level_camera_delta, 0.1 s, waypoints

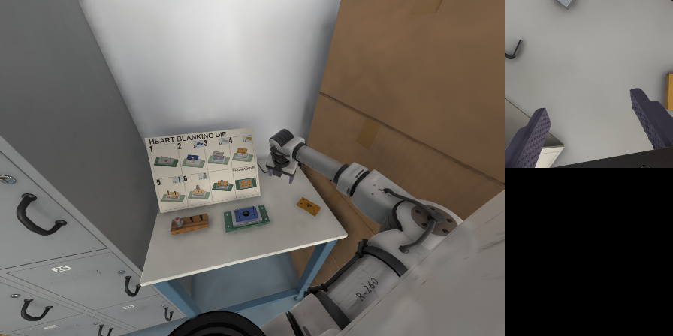R 121 477 534, 12 94 32, 87 5 -48, 80. Base. Camera 575, 0 63 78, 100 0 0

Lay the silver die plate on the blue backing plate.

R556521619512442496500 B500500500
